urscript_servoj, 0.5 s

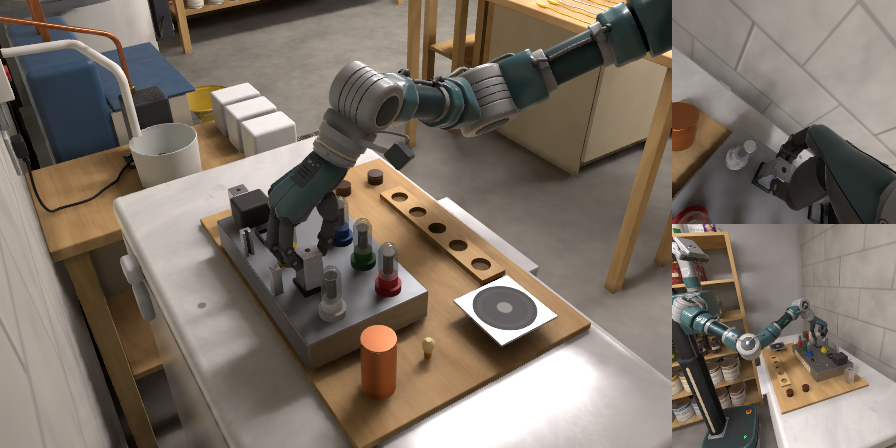R joints 56 23 -38 80 35 -80 19, 694 -116 121, 0 -2 -100, 98 19 0, 24, tips 16 27 124, 23 66 125, 7 66 125, -10 42 56, -22 42 51. Torso joints 712. Base. Camera 854 516 652, -25 -76 -60, -94 34 -4
servoj([0.9784, 0.4101, -0.6678, 1.3900, 0.6118, -1.3958, 0.3359])
rq_move(192)
set_thumb([0.016, 0.027, 0.124])
set_index([0.023, 0.066, 0.125])
set_middle([0.007, 0.066, 0.125])
set_ring([-0.010, 0.042, 0.056])
set_little([-0.022, 0.042, 0.051])
set_torso([0.712])
set_base([0.000, 0.000, 0.0000])

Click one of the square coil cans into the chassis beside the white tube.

servoj([0.9726, 0.4102, -0.6685, 1.3882, 0.6092, -1.3884, 0.3355])
rq_move(232)
set_thumb([0.021, 0.074, 0.099])
set_index([0.020, 0.041, 0.115])
set_middle([0.005, 0.042, 0.113])
set_little([-0.021, 0.042, 0.051])
set_base([0.000, 0.000, -0.0001])
